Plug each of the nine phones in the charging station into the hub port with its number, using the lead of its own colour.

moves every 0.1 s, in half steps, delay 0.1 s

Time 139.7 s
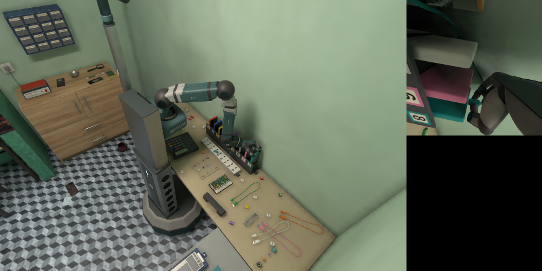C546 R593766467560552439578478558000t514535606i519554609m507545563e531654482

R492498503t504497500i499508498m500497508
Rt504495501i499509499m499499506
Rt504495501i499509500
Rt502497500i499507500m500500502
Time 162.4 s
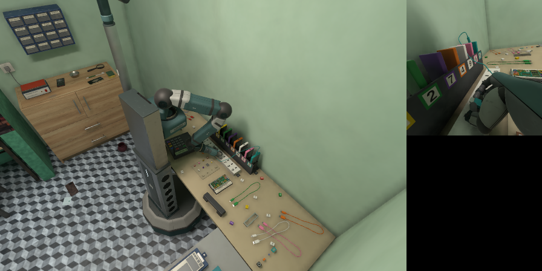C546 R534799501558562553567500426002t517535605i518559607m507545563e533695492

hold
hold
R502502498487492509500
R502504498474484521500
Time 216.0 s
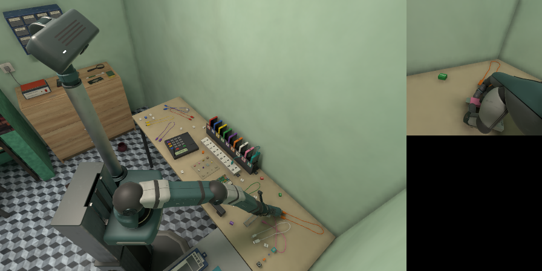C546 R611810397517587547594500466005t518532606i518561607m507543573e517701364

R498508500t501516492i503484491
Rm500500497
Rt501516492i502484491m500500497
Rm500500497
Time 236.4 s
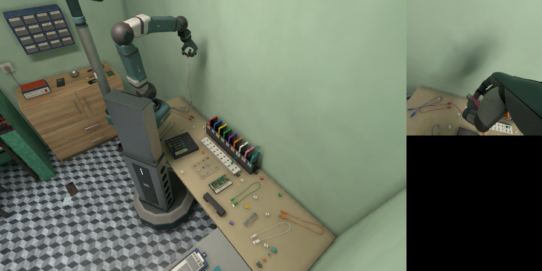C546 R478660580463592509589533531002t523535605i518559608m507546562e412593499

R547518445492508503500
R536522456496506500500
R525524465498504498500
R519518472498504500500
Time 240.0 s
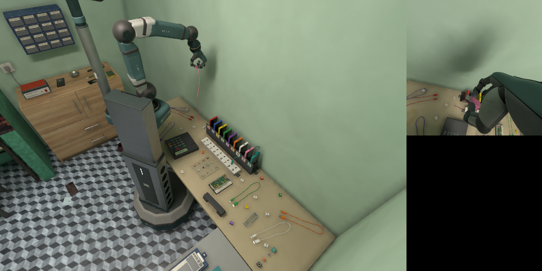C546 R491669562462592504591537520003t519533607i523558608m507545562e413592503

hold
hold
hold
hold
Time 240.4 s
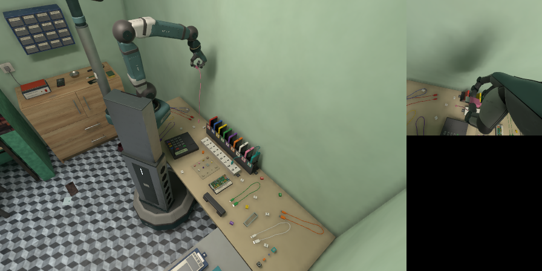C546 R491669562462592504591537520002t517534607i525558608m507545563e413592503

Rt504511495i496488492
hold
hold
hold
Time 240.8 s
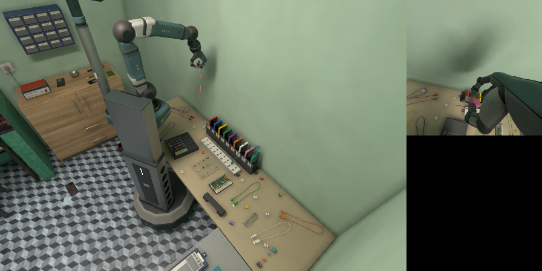C546 R491669562462592504591537520003t518533607i525558608m507545563e413592503

hold
hold
hold
Rt504512494i496487491
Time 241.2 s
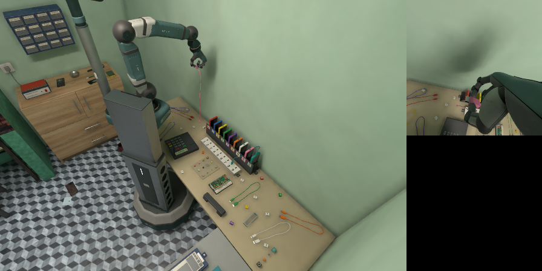C546 R491669562462592504591537520003t518533607i525558608m507545563e413592503

hold
hold
hold
hold
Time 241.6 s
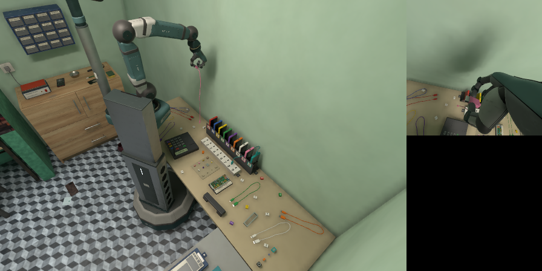C546 R491669562462592504591537520003t519533607i525558608m507545563e413592503

hold
hold
hold
hold
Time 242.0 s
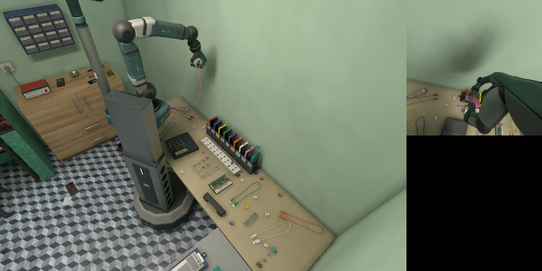C546 R491669562462592504591537520003t519533607i525558608m507545563e413592503

hold
hold
hold
hold
hold
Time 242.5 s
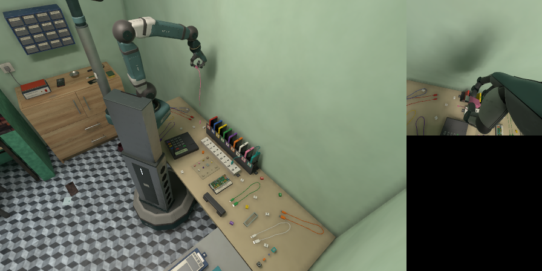C546 R491669562462592504591537520003t519533607i525558608m507545563e413592503

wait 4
R504500496500502500500
R519500470500512500500
R536500444500522500500
R545500429500526500500t504514493i497486491
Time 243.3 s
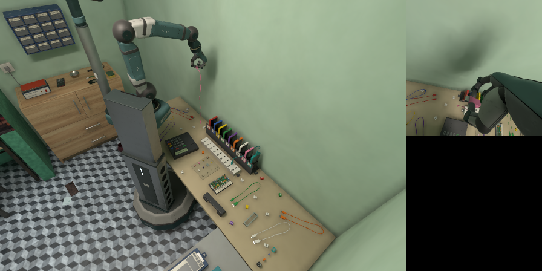C546 R493669560462592506591537517003t519533607i525558608m507545563e413592503

R543500431500524500500t504516491i497484489
R527500455500516500500t504518490i499482488
R508500485500504500500t502520488
R490500515500492500500t501520489
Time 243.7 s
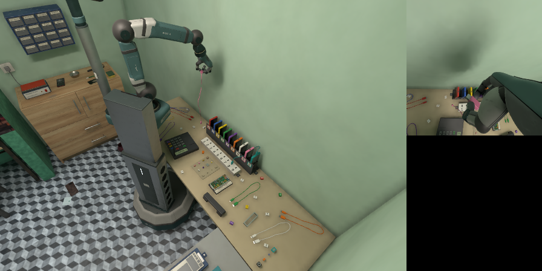C546 R500669548463592512593537501003t522534606i519558608m507545563e412592505

R476500537500484500500t501515492i503486491m500501499
R469500548500482500500t500511496i501489494
R471498547500482500500t500512495
R481498530500488500500t500515493i503486492
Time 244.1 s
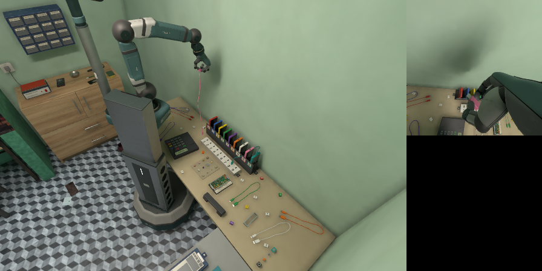C546 R496669554462592509592537510003t523534606i518558608m507545562e412592504

R491500513
Rt499511495i502489494
Rm500500501
hold
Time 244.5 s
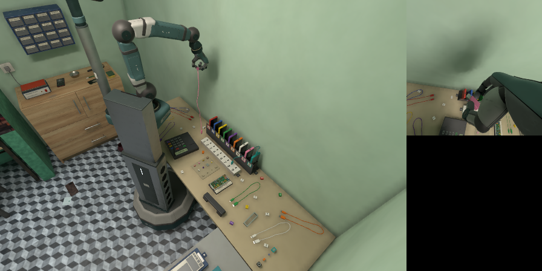C546 R494669558462592506592537515003t523534606i518558608m507546562e412592503

Ri502489493
hold
hold
hold
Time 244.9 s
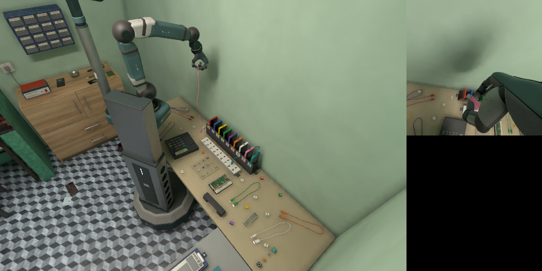C546 R494669558462592507592537515003t522534607i518558608m507546563e412592503

hold
hold
hold
hold
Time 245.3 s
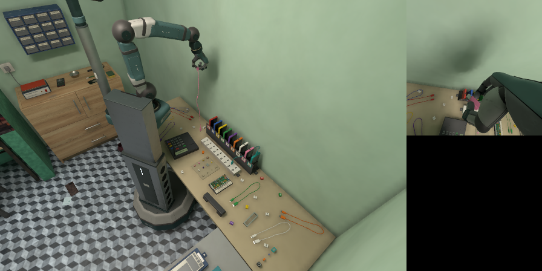C546 R494669558462592507592537515003t522534607i518559608m507546563e412592503

hold
hold
hold
Rt498511495
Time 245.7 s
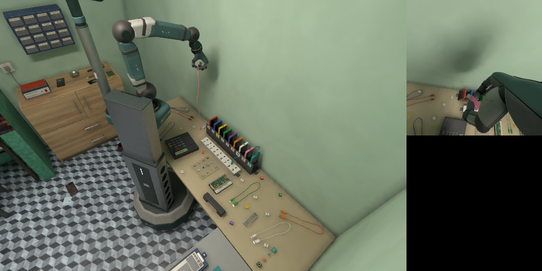C546 R494669558462592507592537515003t522534607i518559608m507546563e412592503

hold
hold
hold
hold
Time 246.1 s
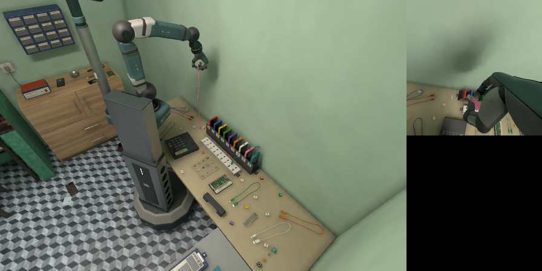C546 R494669558462592507592537515003t521534607i518559608m507546563e412592503

hold
hold
hold
hold
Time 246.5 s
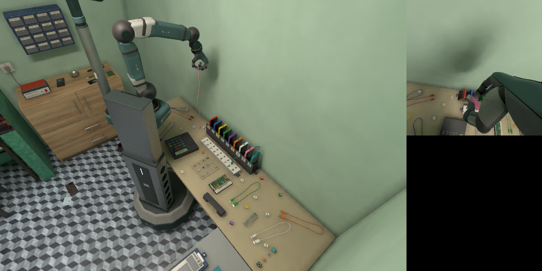C546 R494669558462592507592537515003t521534607i518559608m507546563e412592503

hold
hold
hold
hold
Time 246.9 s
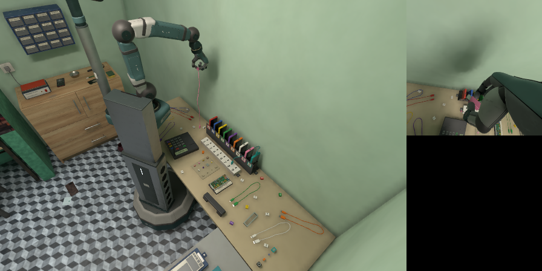C546 R494669558462592507592537515003t520534607i518559608m507546563e412592503

hold
hold
hold
hold
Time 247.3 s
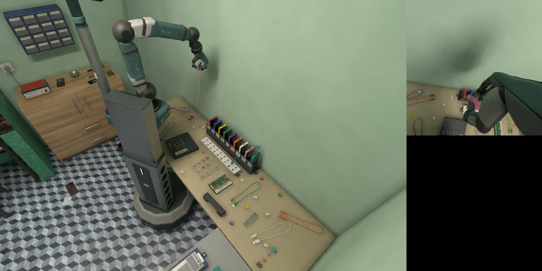C546 R494669558462592507592537515003t520534607i518559608m507546563e412592503

hold
hold
hold
Rt499511494i503488492
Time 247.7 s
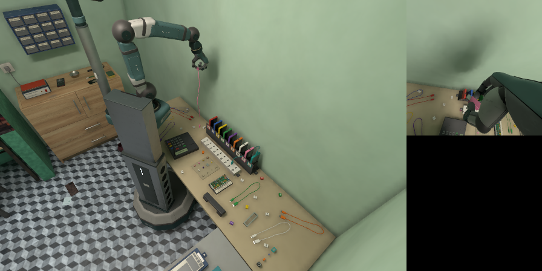C546 R494669558462592507592537515003t520534607i518559608m507546563e412592503

hold
hold
hold
hold
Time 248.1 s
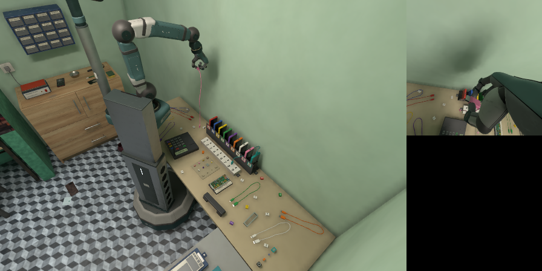C546 R494669558462592507592537515003t518533606i523558608m507546563e412592503

hold
hold
hold
hold
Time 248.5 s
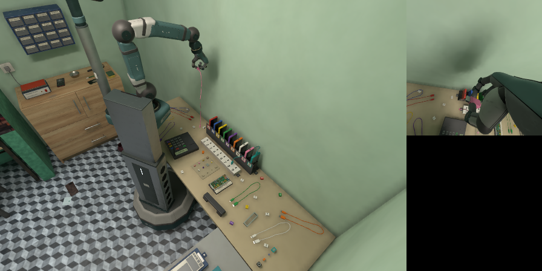C546 R494669558462592507592537515003t518534606i523558608m507546563e412592503

hold
hold
hold
Rt503511495i497488492
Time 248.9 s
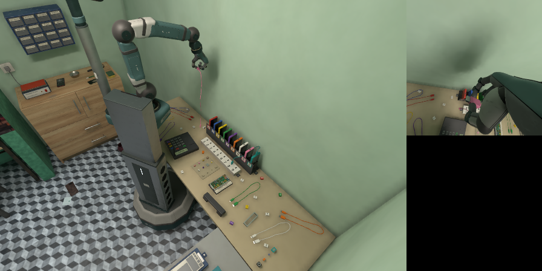C546 R494669558462592507592537515003t518534606i523558608m507546563e412592503

hold
hold
Ri502489494
hold
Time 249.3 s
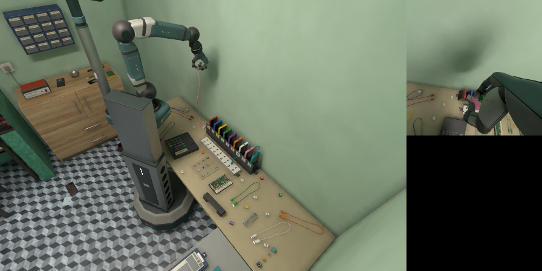C546 R494669558462592507592537515004t520533606i518558608m507546563e412592503

hold
hold
hold
hold
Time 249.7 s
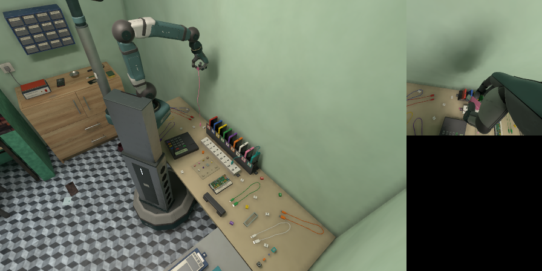C546 R494669558462592507592537515004t520533606i518558608m507546563e412592503

hold
hold
hold
hold
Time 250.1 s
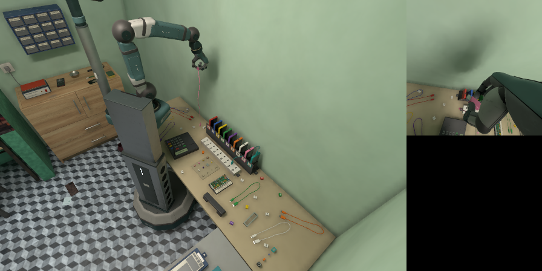C546 R494669558462592507592537515004t520533606i518558608m507546563e412592503

hold
hold
R504512496500496498500
R505522491499494494500
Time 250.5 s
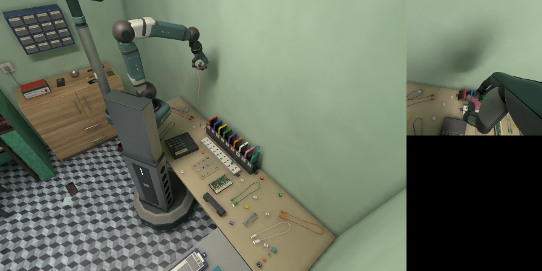C546 R494669558462592507592537515004t520533606i518558608m507546563e412592503

R505526489499492494500
R505526489499492494500
R505528489499492492500
R505526489499492492500
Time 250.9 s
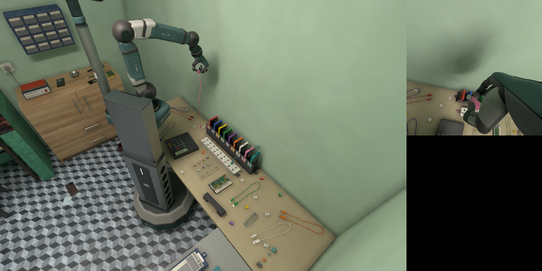C546 R495674556465594504592533520004t520533606i518558608m507546563e412592503

R505526489499494492500t500511495i503488493
R505526489499494492500
R505526489499492492500
R505526489497492494500
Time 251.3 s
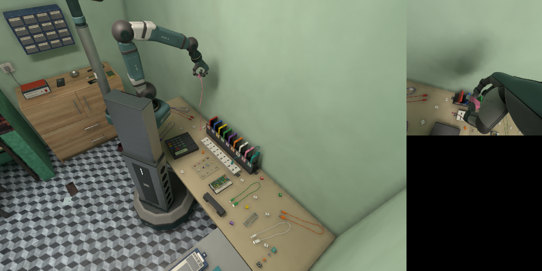C546 R496680554471596502593528525004t519533606i523558608m507546563e412593503

R505526489497492494500
R505526489499494492500i496488492
R503518492499496494500
R502508496
